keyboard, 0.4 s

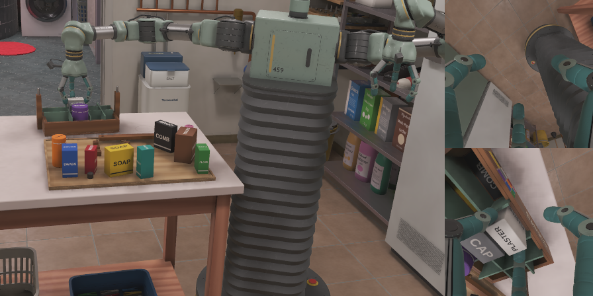R -491 682 2098, -1 100 0, 62 0 78, 66, tips 0 -39 148, 37 22 146, -35 21 147. L 519 434 1623, 0 100 0, -98 0 -22, 92, tips 0 53 146, 47 -27 147, -46 -27 147. Base. Camera 1648, 3 37 93, 100 -8 0

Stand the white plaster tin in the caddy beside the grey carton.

R> a2 r2 w1 x3 L> x1
